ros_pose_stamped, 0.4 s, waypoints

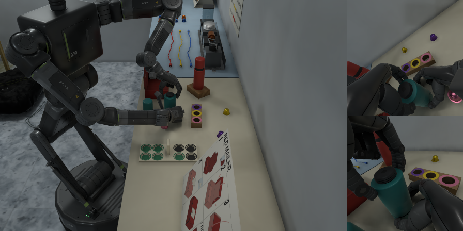R 381 218 824, -59 49 -64, 64 77 0, 51, tips 15 14 124, 24 80 125, 6 79 125, -10 43 56, -22 42 51. L 373 224 919, -1 0 -100, -79 -61 1, 52, tips 15 -14 124, 24 -82 126, 6 -81 125, -11 -43 56, -22 -42 51. Base. Camera 1011 -867 1778, -39 69 -61, 87 49 0
right_pose: {position: {x: 0.3808, y: 0.2183, z: 0.8236}, orientation: {x: -0.307, y: -0.853, z: -0.143, w: 0.397}}
right_gripper: {position: 0.0508}
right_thumb: {thumb_x: 0.0154, thumb_y: 0.0140, thumb_z: 0.1244}
right_index: {index_x: 0.0235, index_y: 0.0804, index_z: 0.1253}
right_middle: {middle_x: 0.0058, middle_y: 0.0792, middle_z: 0.1252}
right_ring: {ring_x: -0.0100, ring_y: 0.0431, ring_z: 0.0557}
right_little: {little_x: -0.0220, little_y: 0.0421, little_z: 0.0505}
left_pose: {position: {x: 0.3729, y: 0.2238, z: 0.9192}, orientation: {x: 0.898, y: -0.440, z: -0.004, w: 0.003}}
left_gripper: {position: 0.0521}
left_thumb: {thumb_x: 0.0148, thumb_y: -0.0145, thumb_z: 0.1245}
left_index: {index_x: 0.0236, index_y: -0.0820, index_z: 0.1255}
left_middle: {middle_x: 0.0062, middle_y: -0.0811, middle_z: 0.1255}
left_ring: {ring_x: -0.0105, ring_y: -0.0427, ring_z: 0.0557}
left_little: {little_x: -0.0220, little_y: -0.0417, little_z: 0.0510}
base: {forward: 0.0000, left: 0.0000, turn_left: 0.000}

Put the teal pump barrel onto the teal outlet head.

right_pose: {position: {x: 0.3809, y: 0.2182, z: 0.8237}, orientation: {x: -0.307, y: -0.853, z: -0.143, w: 0.397}}
right_gripper: {position: 0.0357}
right_thumb: {thumb_x: 0.0176, thumb_y: 0.0510, thumb_z: 0.1144}
right_index: {index_x: 0.0218, index_y: 0.0605, index_z: 0.1215}
right_middle: {middle_x: 0.0054, middle_y: 0.0604, middle_z: 0.1203}
right_ring: {ring_x: -0.0102, ring_y: 0.0433, ring_z: 0.0556}
right_little: {little_x: -0.0217, little_y: 0.0421, little_z: 0.0505}
left_pose: {position: {x: 0.3744, y: 0.2239, z: 0.9198}, orientation: {x: 0.917, y: -0.398, z: -0.001, w: 0.001}}
left_gripper: {position: 0.0595}
left_thumb: {thumb_x: 0.0150, thumb_y: -0.0101, thumb_z: 0.1245}
left_index: {index_x: 0.0237, index_y: -0.0860, index_z: 0.1255}
left_middle: {middle_x: 0.0062, middle_y: -0.0850, middle_z: 0.1255}
left_ring: {ring_x: -0.0108, ring_y: -0.0429, ring_z: 0.0554}
left_little: {little_x: -0.0215, little_y: -0.0417, little_z: 0.0510}
base: {forward: -0.0002, left: 0.0001, turn_left: 0.000}
